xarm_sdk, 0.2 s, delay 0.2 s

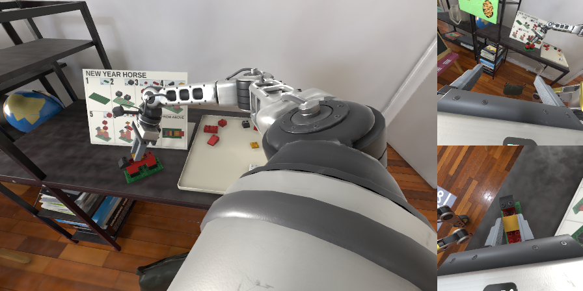R 528 -318 91, 26 46 -85, 88 -48 0, 31. L 318 401 276, 53 -78 -34, -82 -57 4, 110. Base. Head -62 43. Camera 80 -73 523, 35 -65 -68, -88 -48 0
right.set_servo_cartesian([527.8, -317.7, 91.0, 179.8, -32.1, 61.2])
right.set_gripper_position(237)
left.set_servo_cartesian([318.3, 401.3, 275.7, 173.6, -70.2, -49.0])
left.set_gripper_position(850)
base.move(0.0, 0.0, 0.0)
head.move(-61.5, 42.6)

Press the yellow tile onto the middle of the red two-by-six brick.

right.set_servo_cartesian([527.8, -317.8, 86.3, 179.8, -32.1, 61.2])
right.set_gripper_position(0)
base.move(0.2, 0.0, 0.0)
